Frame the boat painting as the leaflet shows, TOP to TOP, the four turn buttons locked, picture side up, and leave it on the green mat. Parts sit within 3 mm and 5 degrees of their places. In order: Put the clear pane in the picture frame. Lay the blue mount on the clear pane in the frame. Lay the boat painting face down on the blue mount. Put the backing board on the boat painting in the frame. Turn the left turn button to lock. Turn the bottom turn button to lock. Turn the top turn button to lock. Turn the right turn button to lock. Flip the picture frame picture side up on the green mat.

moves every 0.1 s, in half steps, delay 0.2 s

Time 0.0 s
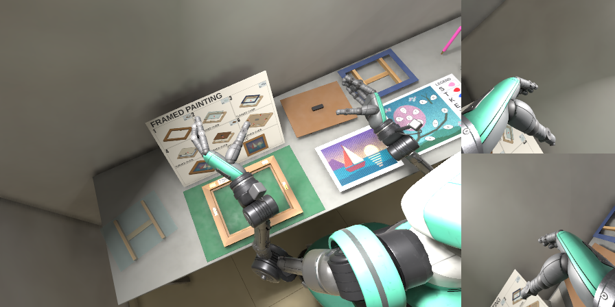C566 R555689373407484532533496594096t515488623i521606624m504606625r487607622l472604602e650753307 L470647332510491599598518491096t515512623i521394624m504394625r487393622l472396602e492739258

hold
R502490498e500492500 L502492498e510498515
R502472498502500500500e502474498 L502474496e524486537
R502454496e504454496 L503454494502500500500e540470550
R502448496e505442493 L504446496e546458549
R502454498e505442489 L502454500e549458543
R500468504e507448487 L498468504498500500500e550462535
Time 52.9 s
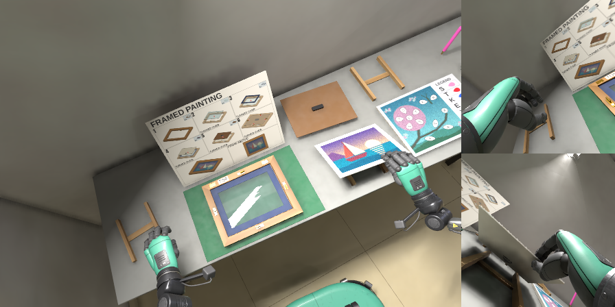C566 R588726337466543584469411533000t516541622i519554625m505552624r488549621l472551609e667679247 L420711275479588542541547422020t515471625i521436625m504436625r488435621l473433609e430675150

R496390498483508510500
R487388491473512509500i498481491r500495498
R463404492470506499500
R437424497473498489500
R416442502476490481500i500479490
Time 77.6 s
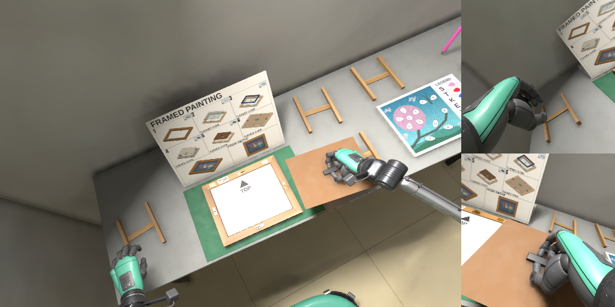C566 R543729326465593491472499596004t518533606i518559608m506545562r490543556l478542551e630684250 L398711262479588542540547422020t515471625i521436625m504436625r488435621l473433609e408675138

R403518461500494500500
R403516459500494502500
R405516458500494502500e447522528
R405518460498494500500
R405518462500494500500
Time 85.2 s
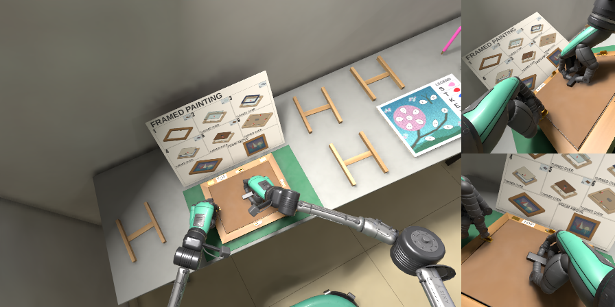C566 R476748315460591489460494592004t519533605i518560608m506545562r490543556l478542551e583703263 L452738298516591537497538408000t521456580i518454624m506456574r490460567l478462560e419708177

L573506447501486492500
L581510465499486492500
Rt501515492 L590512478499486492500
L593512485499484494500
L576518491499488494500
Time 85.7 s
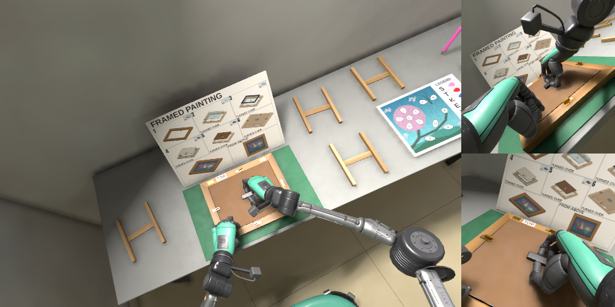C566 R476748315460591489460493591004t519534605i518561608m506545562r490543556l478542551e583703263 L472739285516590540511538408000t521456580i518455624m506456574r490460567l478462560e425718170

L538524502
L505526509500502500500e504504502
L490522517500508502500e490490503
R506544497 L486512522502514502500e483482506
L485506524504520502500
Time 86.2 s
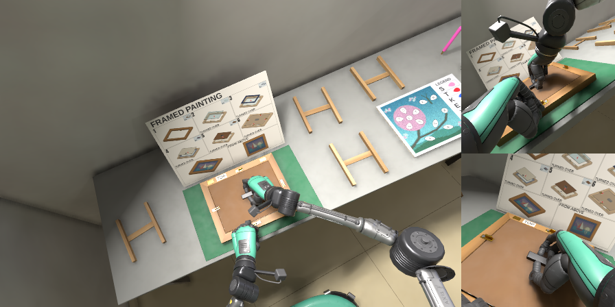C566 R476748315460591490460493591004t519534605i518561608m506545562r490543556l478542551e582703263 L481744284517590541515538409000t521456580i518455624m506456574r490460567l478462560e432724172

L487504524504526502500
L487504528504528502500i499494502
L491504529504528502500
L499504530506528501500i498492503
L505504528506522501500i498491503
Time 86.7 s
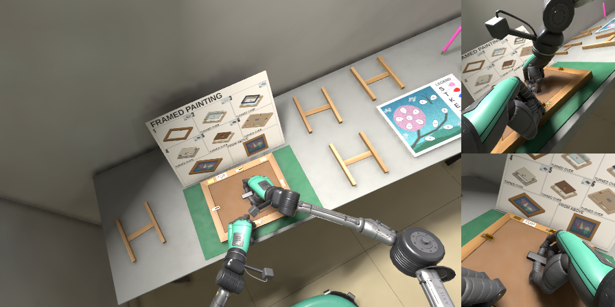C566 R476748315460591490460493592004t519534604i518561608m506545562r490543556l478542551e583703263 L479744289524589540494542410000t521457581i518458622m506456574r490460567l478462560e425717174

L515504526i498488504
R504544496 L523506524500504500500i497487505
L527504521i497487506
L522504518i497484507
Li496481508
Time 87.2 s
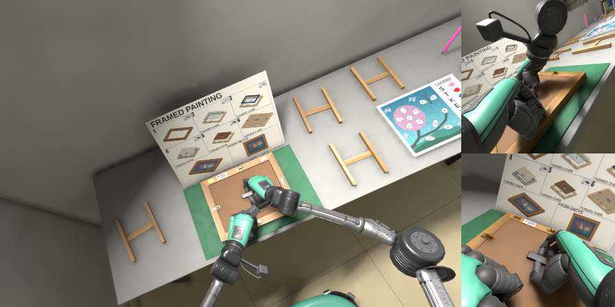C566 R476748315460591490460493592004t519534604i518561608m506545562r490543556l478542551e583703263 L482744293527588539485544412000t521457580i520466618m506456574r490460567l478462560e425714179

L503502512i496479509
L483500506i496477509
L472492501i496477508
L470480499500496500500i495475508
L480474500i495474507
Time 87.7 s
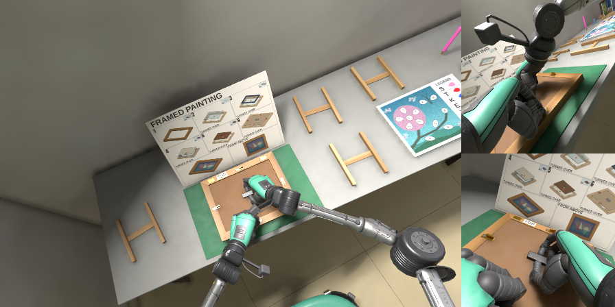C566 R476748316460591490461493592004t519534604i518561607m506545562r490543556l478542551e583703263 L481743292527588539485544411000t521457581i519460621m506456574r490460567l478462560e424713178

Li496477505
Li500499500
Li501509498
Li501510498
L498502504i501507498
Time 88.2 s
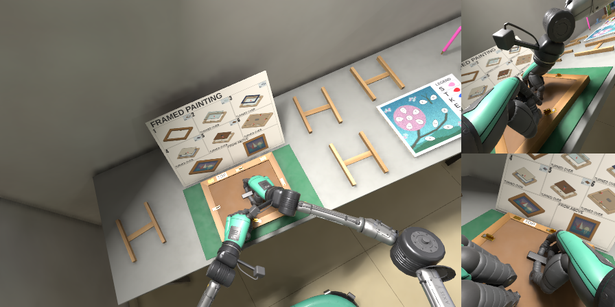C566 R476748315460591490460493591004t519534604i518561607m506545562r490543556l478542551e583703263 L479739291527588540486544411000t521456580i516445627m506456574r490460567l478462560e422712177

hold
R504544498 L498502504500498500500
L496504496498492498500i500501500
L494506487496484498500
L492506483494478499500
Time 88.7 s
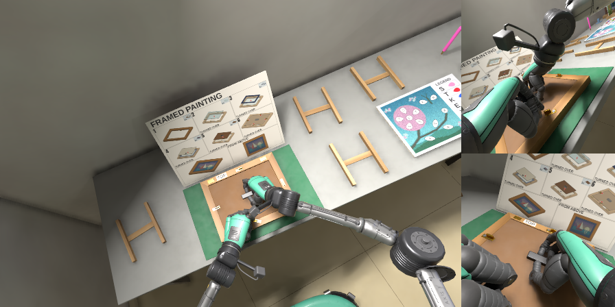C566 R476748315460591490460493591004t519534604i518561607m506545562r490543556l478542551e583703263 L479739291526588540488544411000t521456580i517452625m506456574r490460567l478462560e423713176

L494508485494478497500
L495520494496484496500
L498534504
L500532518498502502500
L503520528500508502500e500492522
